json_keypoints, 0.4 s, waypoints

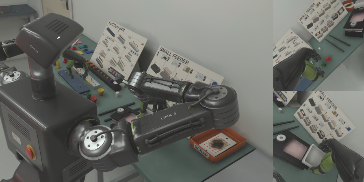R 393 -100 942, 1 0 -100, 100 7 1, 71, tips 15 1 125, 21 87 126, 4 88 125, -13 87 122, -28 85 109. L 380 331 965, 0 1 -100, -90 43 0, 40, tips 15 -19 124, 24 -74 125, 7 -74 125, -10 -40 66, -21 -39 60. Base. Camera -315 -624 1563, 66 56 -50, 67 -74 5
{"right": {"points": [392.3, -100.0, 1062.5, 347.5, -103.2, 942.2, 438.5, -97.0, 942.7], "thumb": [14.9, 1.3, 124.6], "index": [21.3, 87.4, 125.5], "middle": [4.0, 87.8, 125.5], "ring": [-12.6, 87.2, 121.7], "little": [-27.7, 84.8, 108.9]}, "left": {"points": [380.3, 330.3, 1085.1, 352.9, 343.9, 965.2, 407.5, 318.1, 965.0], "thumb": [14.6, -19.0, 124.1], "index": [23.9, -74.5, 125.4], "middle": [6.5, -74.4, 124.7], "ring": [-10.0, -39.9, 66.2], "little": [-21.0, -38.7, 59.9]}, "base": [0.0, 0.0, 0.000]}

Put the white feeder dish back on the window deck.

{"right": {"points": [388.7, -20.4, 1058.5, 351.0, -23.3, 938.4, 427.1, -17.2, 938.6], "thumb": [15.7, 18.5, 124.7], "index": [21.1, 77.3, 125.5], "middle": [4.1, 84.3, 125.1], "ring": [-12.5, 84.1, 121.7]}, "left": {"points": [380.0, 330.7, 1084.8, 352.7, 344.2, 964.8, 407.2, 318.5, 964.7], "thumb": [14.8, -19.2, 124.1], "index": [24.2, -74.8, 125.2], "middle": [6.5, -74.2, 124.7], "ring": [-10.0, -40.0, 66.2], "little": [-20.8, -38.7, 60.0]}, "base": [0.0, -0.2, 0.000]}
